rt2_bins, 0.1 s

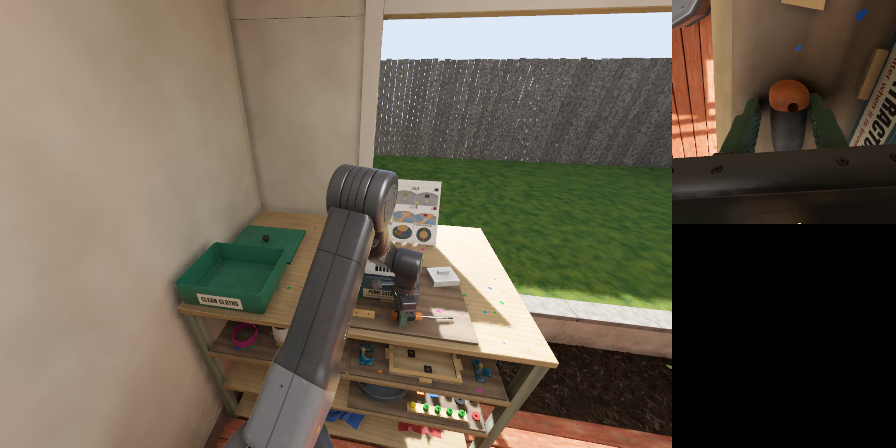R 340 -471 879, 1 0 -100, 94 -35 1, 43. Camera -88 -41 1577, 77 -36 -52, -43 -90 0

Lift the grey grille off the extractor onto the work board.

0 128 128 130 128 128 128 155
